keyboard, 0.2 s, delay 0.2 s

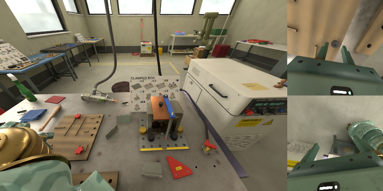R 506 358 -191, -1 100 -1, -85 -1 -53, 110. L -522 559 219, 0 100 0, 13 0 -99, 42. Base. Head 33 37. Camera 610, 0 60 80, 100 0 0

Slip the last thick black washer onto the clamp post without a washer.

L> f1
